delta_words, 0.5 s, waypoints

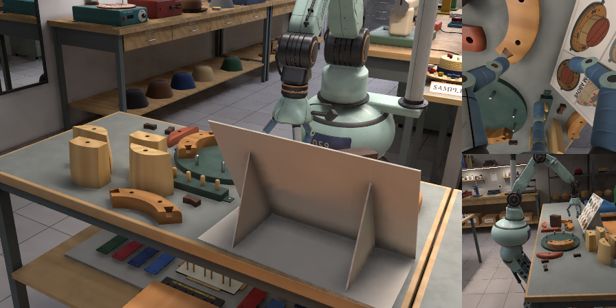R 148 456 1059, -1 100 -2, -79 -2 -62, 87, tips 0 -51 146, 45 26 147, -45 25 147. Base. Camera 591, 1 39 92, 100 -2 0

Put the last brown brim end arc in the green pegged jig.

R right 33 down 18 near 1 tipaway 1 cw 55 tipright 1 open 1t500500500i500501500m500500500 B500500500
